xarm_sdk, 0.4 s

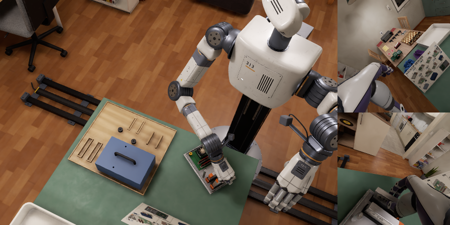R 379 94 82, -3 5 -100, 28 96 3, 8, tips 19 35 124, 24 59 125, 6 57 124, -10 43 56, -22 42 50. L 518 259 604, 0 0 -100, -100 0 0, 96, tips 15 12 123, 21 -106 124, 4 -106 125, -13 -107 122, -28 -104 102. Base. Camera 954 171 1487, -42 -30 -86, -62 79 3
right.set_servo_cartesian([379.3, 94.4, 82.4, 178.0, -2.5, 163.9])
right.set_gripper_position(74)
right.move_thumb(19.3, 34.6, 123.6)
right.move_index(24.1, 58.6, 125.0)
right.move_middle(6.2, 57.2, 123.7)
right.move_ring(-10.0, 43.0, 56.1)
right.move_little(-21.9, 41.9, 50.5)
left.set_servo_cartesian([518.2, 259.0, 603.5, -179.8, 0.0, -90.0])
left.set_gripper_position(850)
left.move_thumb(15.1, 12.0, 123.1)
left.move_index(21.1, -105.7, 124.2)
left.move_middle(4.0, -106.2, 125.3)
left.move_ring(-12.5, -106.9, 121.5)
left.move_little(-28.1, -104.4, 102.2)
base.move(0.0, 0.0, 0.0)

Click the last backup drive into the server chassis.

right.set_servo_cartesian([384.8, 90.8, 87.4, 178.8, -2.3, 163.4])
right.set_gripper_position(0)
right.move_thumb(19.7, 66.1, 108.9)
right.move_index(20.7, 42.4, 118.3)
right.move_middle(5.2, 43.6, 117.3)
right.move_ring(-10.1, 43.2, 56.0)
right.move_little(-21.6, 41.9, 50.4)
left.set_servo_cartesian([522.1, 259.3, 602.5, -180.0, 0.0, -90.0])
base.move(-0.1, 0.1, 0.0)
